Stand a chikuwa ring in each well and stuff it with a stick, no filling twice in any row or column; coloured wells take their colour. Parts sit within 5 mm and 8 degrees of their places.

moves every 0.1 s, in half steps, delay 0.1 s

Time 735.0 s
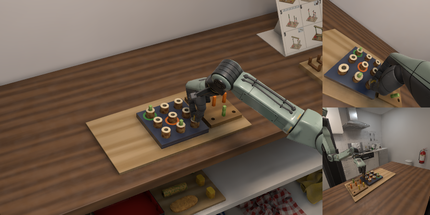C539 R531775582500600500460500592001t519538650i522563651m508553580r486550571e620735512

R500498500t500499499i499506501
R504484503500498500500t500496499i498511500m500500502r500499502
R513468507500496500500t500493500i498518500m500499506r500499505
R538472521500494500500i499513499m500500507r500499506
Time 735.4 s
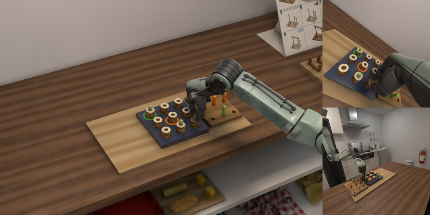C539 R532773582500600500459500591005t519536649i522567652m508553581r486550571e620735512

R566486535500494500500t500497500i499506499m500500506r501499505
R579496542500494500500t500501499i500499499r501499504
R576500541500494500500t500502500m500500502
R564500536500494500500t500503500r500500501
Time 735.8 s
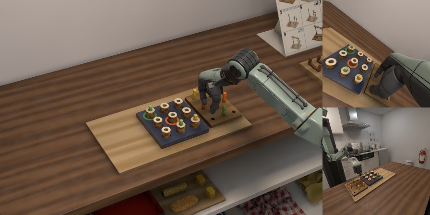C539 R544769589500600500455500589015t519531649i520579650m508552588r487548578e625736510

R551504527501494497500t500503500
R534506518
R519510510
R507508505500500500500
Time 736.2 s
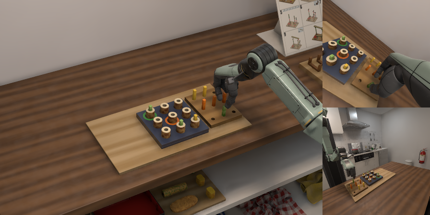C539 R556770595500600500451500587012t519534649i521578650m508552589r487548579e628736508

hold
hold
R499510498
R501520497t500504500i500496500
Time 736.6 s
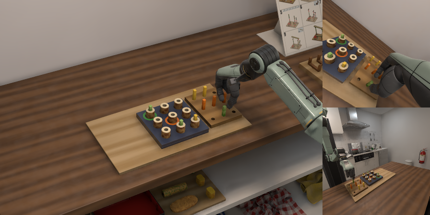C539 R557771596500600500451500587012t519534649i521578650m508552589r487548579e628736507

R502522499
R500520500t500504500i501496500
R500514500t500504500i501496500
R498508501t500504500i501496500
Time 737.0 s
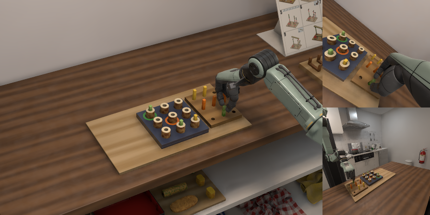C539 R557776595500600500451500587006t520538649i521574650m508552589r487548579e629736506

R500506500t500504500i500496500
R500500500t500504500i500496500
R500482500t500504500i500496500
R496462500500502500500t499500500i500499500
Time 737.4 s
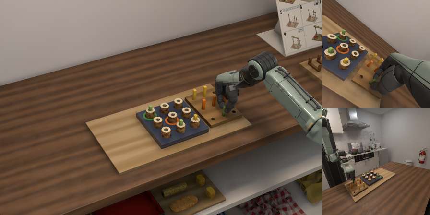C539 R557777595500600500451500587000t520543649i521570650m508553589r487548579e629736506

R479446500500504500500t500504498i501496498m500500499r500500499
R458438497500506500500i501495498m500500496r500500496
R435454496500506500500t501506499
R418476494500504500500t501505499m500500496r500500496
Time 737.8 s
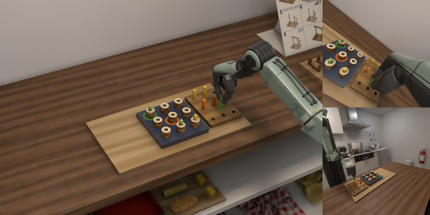C539 R552766595500600500454500589000t519543648i522569650m508553588r487548578e625736510

R415492493499504498500m500500496r500500497
R419498493500504500500i501495499m500500496r500501497
R432502495499504503500m500500497
R448504496498504501500
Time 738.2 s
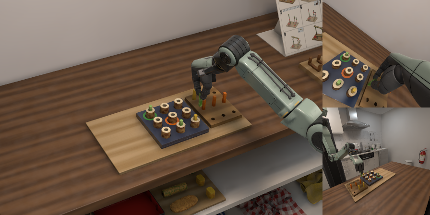C539 R534763594501600500457500590000t520544648i522569650m508553582r487549573e614734518

R465506498500504500500m500500499r500501499
R479508500
hold
R499500498
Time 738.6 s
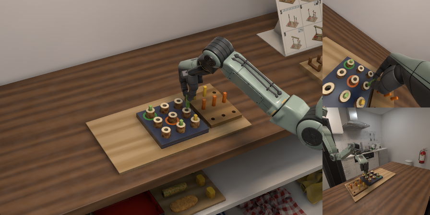C539 R525764593501600500460500591000t520544648i522569650m508553581r487550572e609733521

hold
R500500500
hold
R500504500
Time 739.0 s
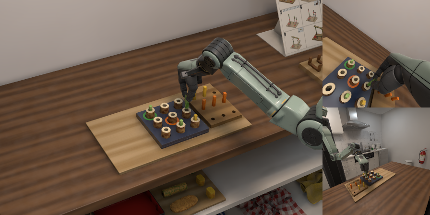C539 R525764593500600500459500591000t520544648i522569650m508553581r487550572e609733521

R502508499
R502514499
R500520500
R499530498
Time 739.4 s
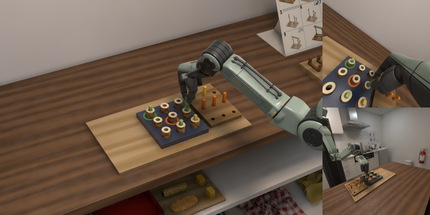C539 R525767593500600500459500591000t520544648i522569650m508553581r487550572e609733520

R501536497
R502530499
R502522499
R500512500
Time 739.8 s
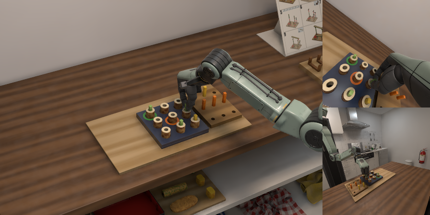C539 R525774593500600500459500591000t520544648i522569650m508553581r487550572e611734519

hold
hold
R500498500
hold
Rt502505499m500500499
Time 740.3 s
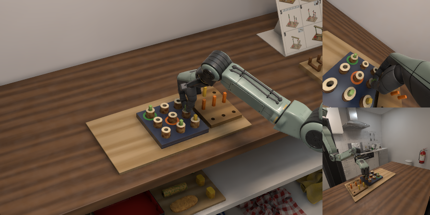C539 R525775593500600500459500591000t520544648i522569650m508553581r487550572e611734519

Rt501502499i500498499
R500502500t499500500i500499500m500500501
Rt499500500i500501500m500500501
R500502500t500499500
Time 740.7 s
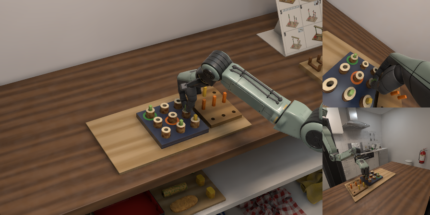C539 R525775593500600500459500591000t520543648i522569650m508553580r487550572e611734519

Ri500501500
Rt500499500i500501500
R503488501500498500500t500495500i499505500
R506470503500496500500t500493500i499507500m500500503r500499504
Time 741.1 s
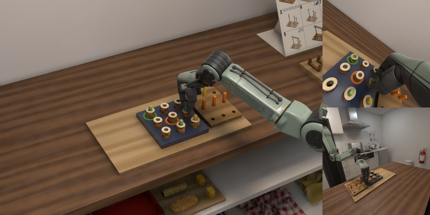C539 R525775593500600500459500591000t519542649i522570650m508553581r487550572e611734519

R522468516500494500500r500499506
R547480534500492500500r500499506
R562494544500492500500m500500503r500499504
R557500540500492500500t500499500
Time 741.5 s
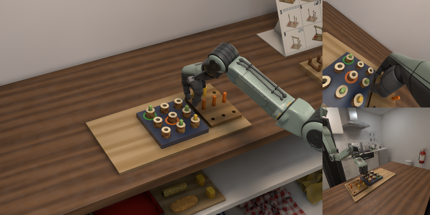C539 R530769596500600500455500589010t519535649i521577650m508553584r487549577e613734519

R540504529500494500500m499500503
R522510516m499500503r500500501
R511510508
R504506503m500500502
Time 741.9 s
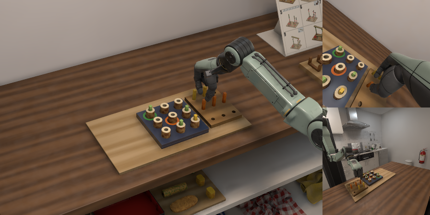C539 R540770603500600500451500587011t519535649i521577650m508553587r487548579e617735519

Ri499500500
hold
hold
R499510498t500503500i500495500
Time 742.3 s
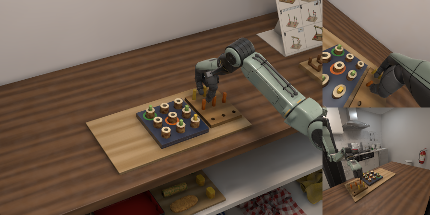C539 R540771604500600500451500587011t519535649i520578650m508552589r487548580e617735519

R500520500500498500500t500505500i501493500
R500522500i501493500
R502520499t500504500i501493500
R500514500t500504500i501493500
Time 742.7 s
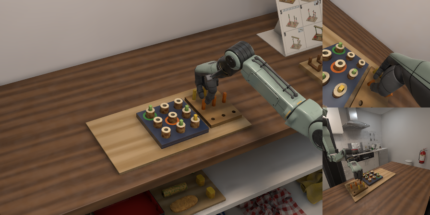C539 R540775603500600500451500587004t519539649i521571651m508553589r487548580e617735519

R500508500t500504500i501493500
R500504500t500500499i500497499
R500500500t501504499i501494498m500500499r500500498
R500480500500502500500t501505498m500500496r500500496
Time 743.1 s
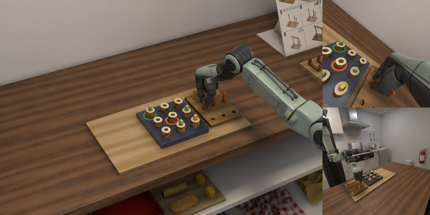C539 R540777603500600500451500587000t519540649i522566651m508553589r487548580e618735518

R497456499500504500500t501507498i501494498
R485434492500504500500m500500496r500500496
R469424480500504500500t500505499m500500496r500500497
R448440466499506498500m500500496r500501497
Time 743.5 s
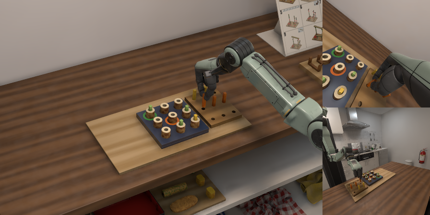C539 R539768603500600500453500588000t520541648i522566651m508553585r487548575e616734520

R429464456499506498500
R420486452500504500500
R423502453500504500500t501505499m500500499r500501498
R436512461498504501500
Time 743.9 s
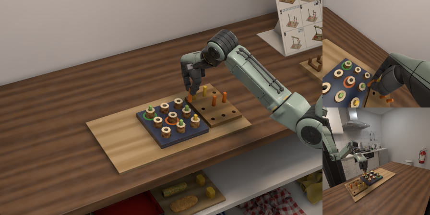C539 R525759594500600501456500590000t519541648i522566651m508553581r487549573e608733522

R453520471498504501500
R473522483
R489520492
R496510497
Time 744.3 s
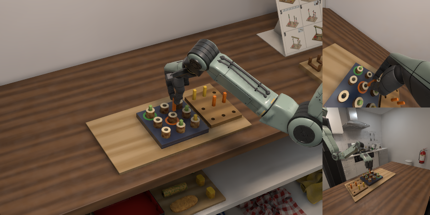C539 R514763587500600500459500591000t519541649i522566651m508553581r487550571e602732522

R500502500
hold
hold
R501504502
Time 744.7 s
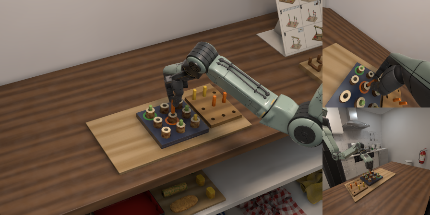C539 R513764586500600500459500591000t519541649i522566651m508553581r487550571e602732521

R501508502
R501514502
R500520500
R500530500
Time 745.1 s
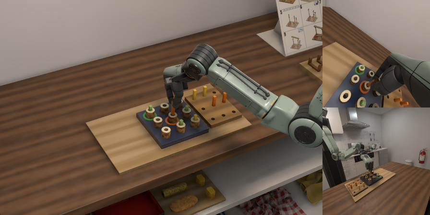C539 R513767587500600500459500591000t519541649i522566651m508553581r487550571e603732521

R500536500
R502534499
R500522500
R500510500
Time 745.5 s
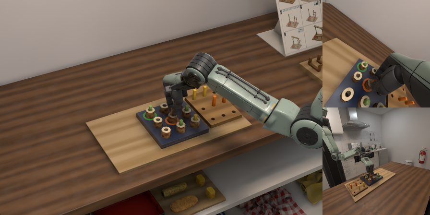C539 R514774587500600500459500591000t519541649i522566651m508553581r487550571e604732521

hold
hold
R500500500
Rt501504499i500496499
Rt500501500i500499500
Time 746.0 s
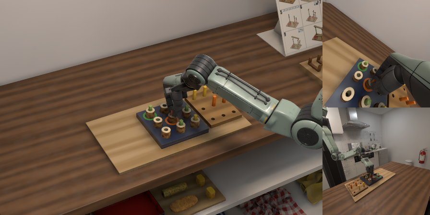C539 R513775587500600500459500591000t519541649i522566651m508553581r487550571e604732520

R500502500t500499500i500500499
Ri500500499
R500502500t500499500i500501500
Rt500499500
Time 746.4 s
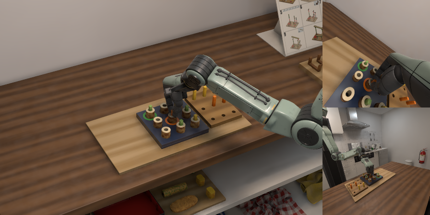C539 R513775587500600500459500591001t519539649i522567650m508553581r487550571e604732520

R500496500t500497500i499503500
R504478503t500494500i499509500m500500503r500499503
R514464509500498500500t501493500i499511500r500499505
R543472525500496500500t500496500i499508500r500499506
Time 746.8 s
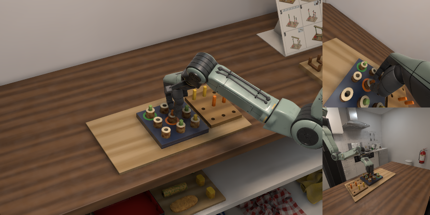C539 R514772587500600500459500591008t519535649i521572650m508553582r487549572e604732520

R572490541500496500500t500499500m500500503r500499505
R585498550500496500500t500502500r500499504
R586498552500494500500m500500503
R583500549500494500500m500500503
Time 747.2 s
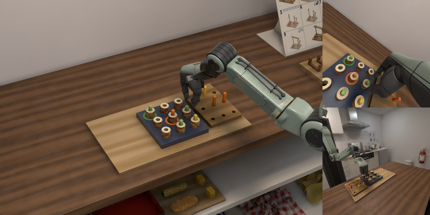C539 R530769597500600500455500590013t519533649i521578650m508553586r487548579e611734520

R577502547502496499500
R567502541502496499500m500500502
R554502533499496498500m500500502
R534506521
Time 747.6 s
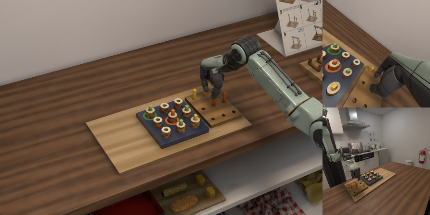C539 R546770606499600500452500588012t519534649i521578650m508552588r487548579e618735519

R517510511502500499500
R506508503
hold
R500500500
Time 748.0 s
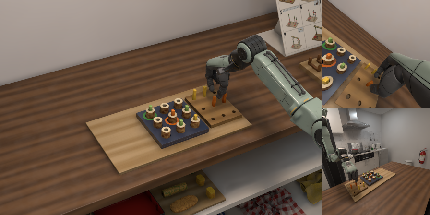C539 R550771609500600500451500587012t519534649i521578650m508552590r487548579e619735519

hold
R500502500t500502500i500497500
R500510500t500505500i501494500
R500518500t500505500i501494500
R500522500t500505500i501494500
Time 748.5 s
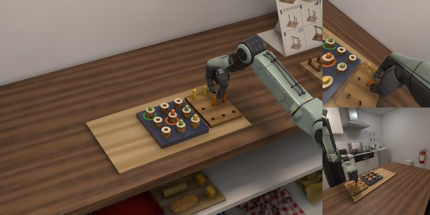C539 R550772609500600500451500587008t520536649i521576651m508552590r487548579e620735518

R500522500t500505500i501494500
R500514500t500505500i501494500
R499508498t500505500i501494500
Rt500502499i500497499
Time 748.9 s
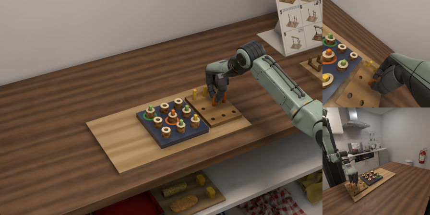C539 R550776609500600500451500587000t520542649i522569651m508552590r487548579e620735518

R500500500t500505498i500494497m500500497r500501498
R500480500t501505498m500499496r500500496
R498456496t501507498i501493498
R485434485500502500500m500500496r500500496
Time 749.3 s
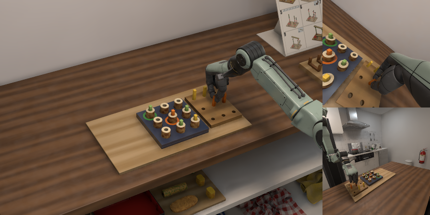C539 R549775609500600500451500587000t519543649i522567650m508552587r487549577e620735518

R468426469500504500500
R450446452499504498500m500500496r500501497
R435472437497504499500
R427488430m500501497r500501498
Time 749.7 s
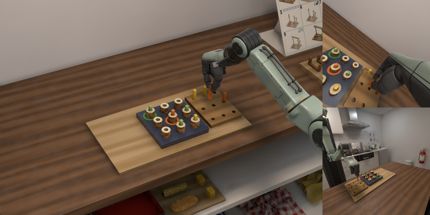C539 R543761602500600501454500589000t519543649i522567651m508552583r487549573e617735519

R427496430500502500500
R427500430500504500500
R427500430
R429502431498502501500
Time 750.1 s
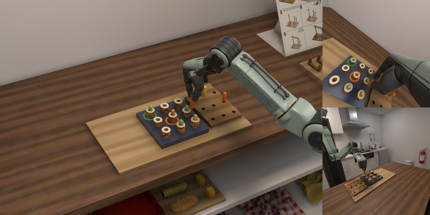C539 R527760586500600501456500590000t519543649i522567651m508553580r487550571e612734518

R431504435498504501500
R443510444
R457514457500502500500
R473516474
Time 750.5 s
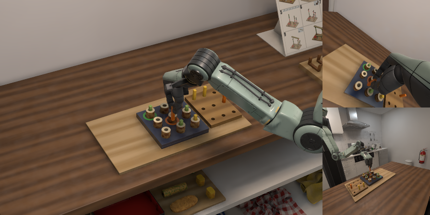C539 R512761572500600500458500591000t519543649i522567651m508553580r487550571e604733517

R486516487498502501500
R495510496
hold
hold
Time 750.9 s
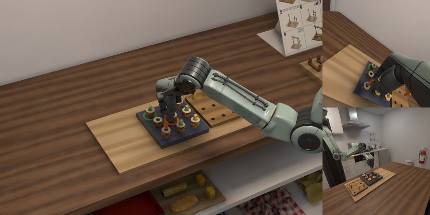C539 R508764568500600500460500592000t519543649i522567651m508553580r487550571e602732516

R503504501
R503508501
R502514499
R500520500
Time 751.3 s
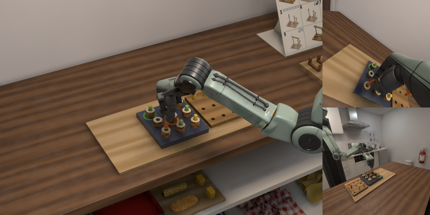C539 R508765568500600500460500592000t519543649i522567651m508553580r487550571e603732516

R500530500
R502536499
R502532499
R500522500
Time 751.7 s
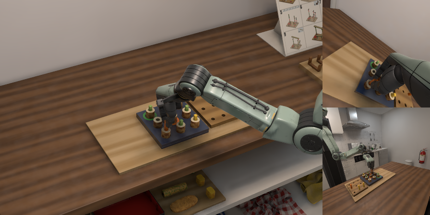C539 R508771568500600500460500591000t519543649i522567651m508553580r487550571e604733515

R500512500
hold
hold
hold
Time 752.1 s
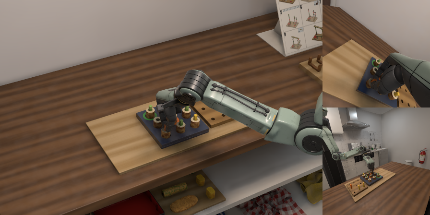C539 R508775568500600500460500592000t519543649i522567651m508553580r487550571e605733515

Rt501503499i501497499
R500502500t500499500i500499500
Ri500501500
R500502500
R500500500t500499500i500501500
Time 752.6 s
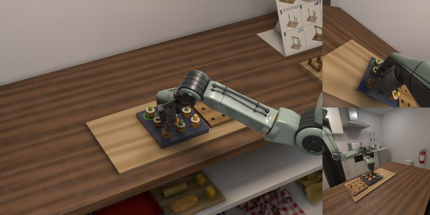C539 R508775568500600500460500591000t519541649i522568651m508553580r487550571e605733515

R500496500i499502500
R505478504500498500500t500495500i499506500m500500501
R514464513t500492500i499509499m500500503r500499504
R539472536500498500500t500494500m500501504r500499506
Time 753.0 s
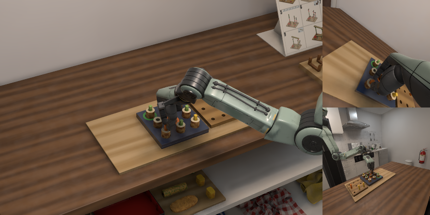C539 R509772569500600500459500591005t519538649i521572651m508553581r487550571e605733515

R565490558500496500500t500498500m500501504r500499506
R577498568500496500500m500500503r500500504
R578500570500496500500m500500503
R578500570
